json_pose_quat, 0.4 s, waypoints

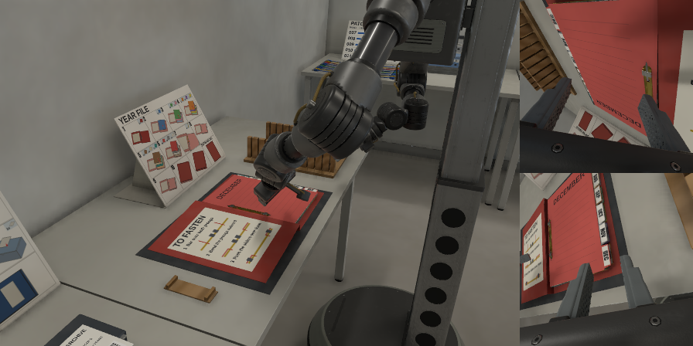R 246 -25 113, 68 39 -62, 0 -85 -53, 32. L 352 254 98, 26 -70 -67, 46 70 -55, 76. Base. Camera -40 1306 690, 35 -83 -43, -92 -39 1
{"right": {"position": [0.246, -0.025, 0.113], "rotation": [0.257, -0.896, 0.099, -0.349], "gripper": 0.032}, "left": {"position": [0.352, 0.254, 0.098], "rotation": [0.214, 0.176, 0.896, -0.347], "gripper": 0.076}, "base": [0.000, 0.000, 0.000]}

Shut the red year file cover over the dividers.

{"left": {"position": [0.304, 0.267, 0.106], "rotation": [0.286, -0.039, 0.860, -0.421]}}
